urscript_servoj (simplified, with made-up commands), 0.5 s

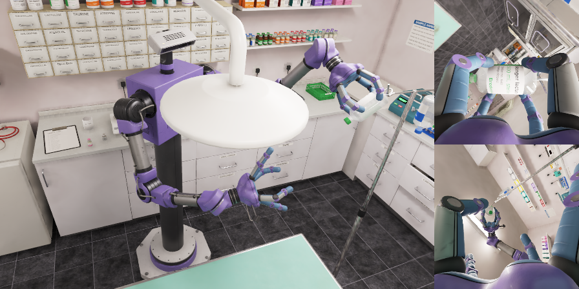R joints 16 7 100 110 -50 -155, 717 -115 429, 65 70 31, -70 70 -12, 111, tips 0 -65 179, 146 0 157, 0 65 179, -146 0 158. L joints 84 -7 60 39 -102 -66, 891 117 718, 83 -25 -49, 29 96 2, 85, tips 0 56 178, 52 2 178, -3 -49 177, -49 -1 178. Camera 1022 -1026 1211, -46 68 -57, 81 58 4
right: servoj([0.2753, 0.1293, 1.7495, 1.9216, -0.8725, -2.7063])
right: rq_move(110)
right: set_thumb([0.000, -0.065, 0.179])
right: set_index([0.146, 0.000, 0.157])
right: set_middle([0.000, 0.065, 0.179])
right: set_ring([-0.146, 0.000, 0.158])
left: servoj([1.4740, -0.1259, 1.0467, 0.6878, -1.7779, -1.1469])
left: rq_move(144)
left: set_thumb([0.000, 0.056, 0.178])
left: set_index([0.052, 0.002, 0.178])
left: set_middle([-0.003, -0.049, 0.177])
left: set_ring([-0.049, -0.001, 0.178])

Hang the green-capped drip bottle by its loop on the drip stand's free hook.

right: servoj([0.2749, 0.1295, 1.7503, 1.9215, -0.8720, -2.7062])
right: set_thumb([0.000, -0.064, 0.179])
left: servoj([1.2712, -0.1617, 1.2501, 0.4229, -1.5302, -1.5291])
left: rq_move(163)
left: set_thumb([-0.001, 0.032, 0.170])
left: set_index([0.016, -0.014, 0.163])
left: set_middle([0.012, -0.019, 0.165])
left: set_ring([-0.016, 0.017, 0.164])
